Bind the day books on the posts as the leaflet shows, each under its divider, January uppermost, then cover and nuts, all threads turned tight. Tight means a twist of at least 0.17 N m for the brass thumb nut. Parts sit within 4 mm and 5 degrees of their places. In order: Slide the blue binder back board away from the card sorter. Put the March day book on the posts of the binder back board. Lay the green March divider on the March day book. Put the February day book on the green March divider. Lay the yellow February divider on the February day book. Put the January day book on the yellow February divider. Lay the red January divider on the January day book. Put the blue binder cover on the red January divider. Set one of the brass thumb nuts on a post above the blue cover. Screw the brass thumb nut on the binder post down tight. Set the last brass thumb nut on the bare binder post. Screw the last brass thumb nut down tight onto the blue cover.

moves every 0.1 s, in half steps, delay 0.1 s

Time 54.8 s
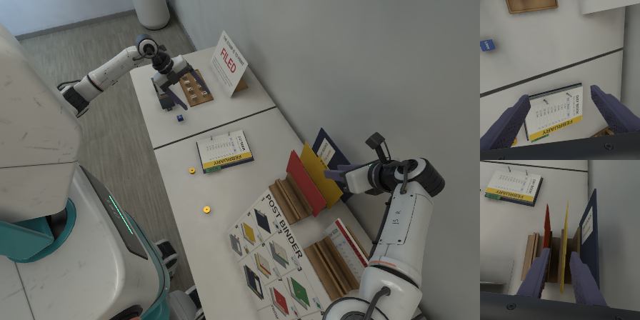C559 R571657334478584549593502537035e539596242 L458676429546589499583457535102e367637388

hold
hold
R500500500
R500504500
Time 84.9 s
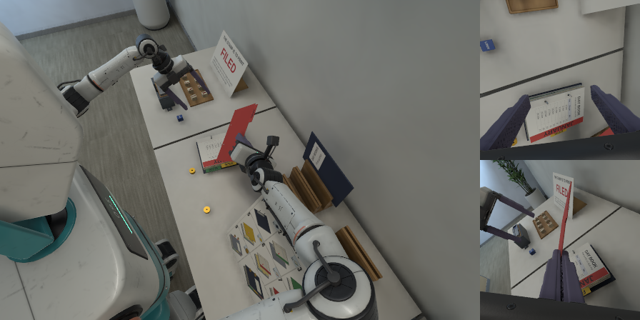C559 R499662373476545586579561491001e534591254 L458676429546589499583457535102e367637388

R465524521513524526500e490538538
R466526519513522526500
R469528519512522523500
R473528517512524523500
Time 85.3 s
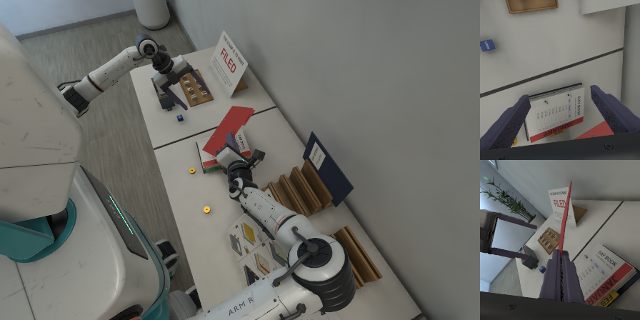C559 R491667377484532593563576484001e532600263 L458676429546589499583457535102e367637388

R476534514511524524500
R479538514511524527500
R481540513513524526500
R484542513511524524500e468580520
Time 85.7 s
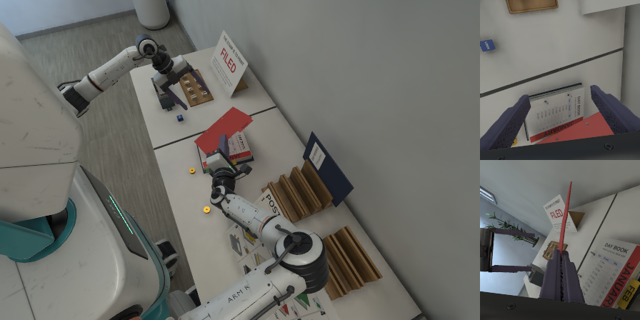C559 R486674381497523597544588481001e528616268 L458676429546589499583457535102e367637388

R488548511511524524500e462574521
R490552510511524524500e457580514
R492560506508524525500
R495566506508522525500
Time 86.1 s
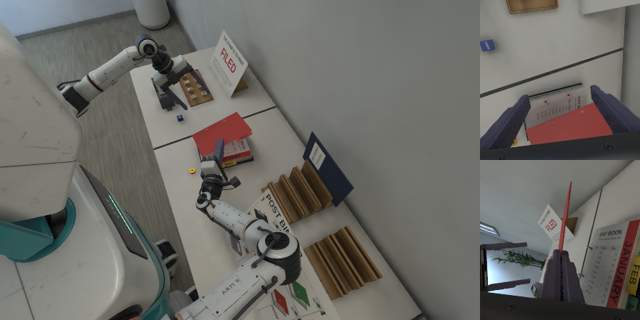C559 R483685383511515598523596482001e520634272 L458676429546589499583457535102e367637388

R498572506508520522500
R499570504506516515500e448558507
R500544503504508508500
R500514500500502503500
